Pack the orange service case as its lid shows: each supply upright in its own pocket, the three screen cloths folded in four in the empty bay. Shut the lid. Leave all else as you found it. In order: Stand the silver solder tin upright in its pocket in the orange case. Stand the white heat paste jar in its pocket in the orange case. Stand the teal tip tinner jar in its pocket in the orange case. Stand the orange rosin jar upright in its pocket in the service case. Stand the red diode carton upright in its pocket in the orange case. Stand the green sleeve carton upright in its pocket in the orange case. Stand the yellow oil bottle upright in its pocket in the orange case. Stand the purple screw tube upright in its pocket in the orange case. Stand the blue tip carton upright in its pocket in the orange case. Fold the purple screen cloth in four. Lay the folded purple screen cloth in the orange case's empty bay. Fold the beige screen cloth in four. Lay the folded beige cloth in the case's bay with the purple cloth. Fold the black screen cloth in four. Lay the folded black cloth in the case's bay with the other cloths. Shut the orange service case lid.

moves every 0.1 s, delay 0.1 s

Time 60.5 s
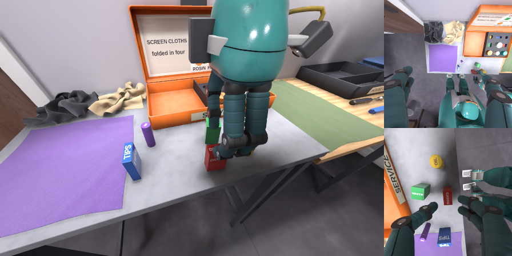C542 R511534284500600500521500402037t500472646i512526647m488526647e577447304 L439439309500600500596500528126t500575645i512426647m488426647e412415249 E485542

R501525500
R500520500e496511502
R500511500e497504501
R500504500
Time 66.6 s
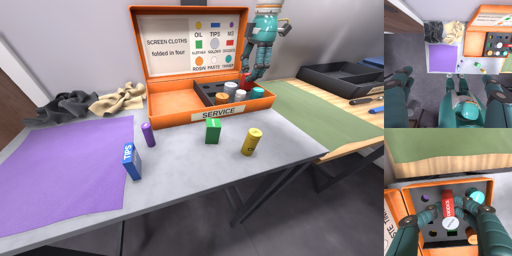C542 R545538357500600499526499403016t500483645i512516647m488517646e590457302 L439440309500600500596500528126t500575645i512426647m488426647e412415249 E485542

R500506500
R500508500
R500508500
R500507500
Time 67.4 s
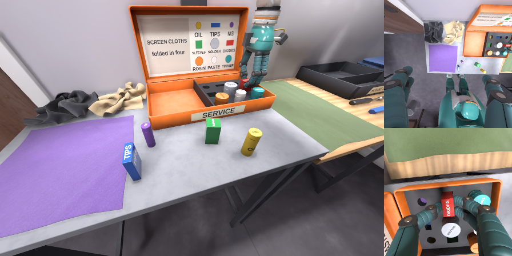C542 R545543357500600499526499403017t500483646i512516647m488517646e589459302 L439439309500600500596500528126t500575645i512426647m488426647e412415249 E485542

Rt500507498i500494498m500495499
Rt500502499i500498499m500498499
Rt500499500i500501500m500501500
Rt500498500i500502500m500502500
Rt500497500i500503500m500503500
hold
Ri500502500m500501500
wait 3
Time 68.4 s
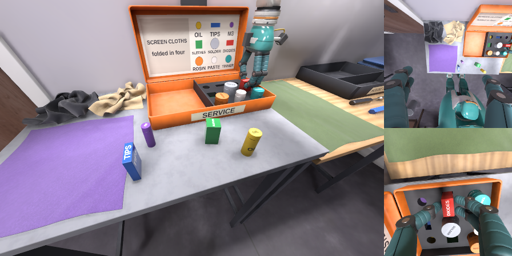C542 R545543357500600499526499403024t500479646i512520647m488520646e589459302 L439440309500600500596500528126t500575645i512426647m488426647e412415249 E485542

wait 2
R500494500
R500487500
R500479500
R500476499
R499484499
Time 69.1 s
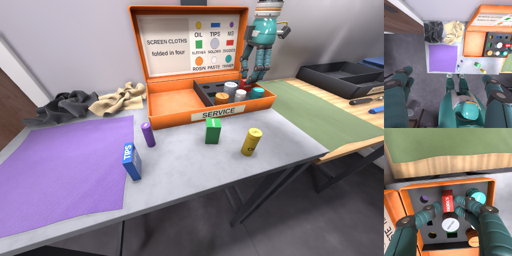C542 R545537357500600499526499403024t500479646i512520647m488520646e590455301 L439439309500600500596500528126t500575645i512426647m488426647e412415248 E485542

hold
R500500500
hold
hold
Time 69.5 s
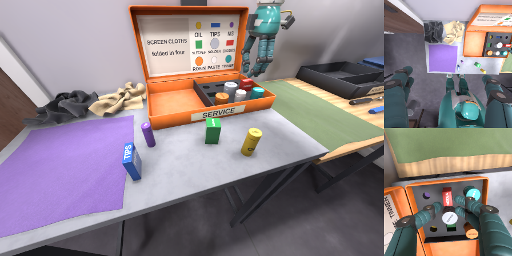C542 R545534357500600499526499403024t500479646i512520647m488520646e591455301 L439440310500600500596500528126t500575645i512426647m488426647e412415249 E485542

hold
R494491491500502500500t500492500i500508500m500508500
R488483481500503500500t500489500i500511500m500511500e505483496
R481486471500504500500m500509500
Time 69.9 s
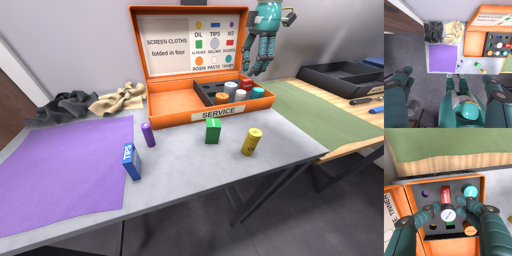C542 R543530353500600499524499403036t500473646i512526647m488526647e592451300 L439439309500600500596500528126t500575645i512426647m488426647e412415249 E485542

R477494464500505500500
R475499462500505500500
R475498462500505500500
R476498462500505500500
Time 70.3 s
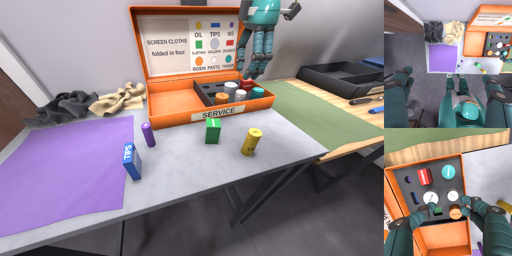C542 R533528337500600500516500401046t500468646i512531647m488531647e593447299 L439440310500600500596500528126t500575645i512426647m488426647e412415249 E485542

R476498462499505500500
R475499462499506500500
R475499462500506500500
R475499462500505500500
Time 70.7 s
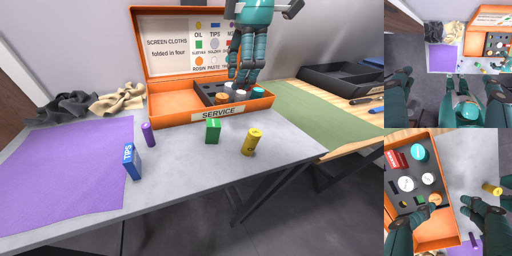C542 R522528320500600500508500400046t500468646i512531647m488531647e590445300 L439440309500600500596500528126t500575645i512426647m488426647e412415249 E485542

R475499462500505501500e484493504
R476502463499505501500
R479507466499505500500
R486514479
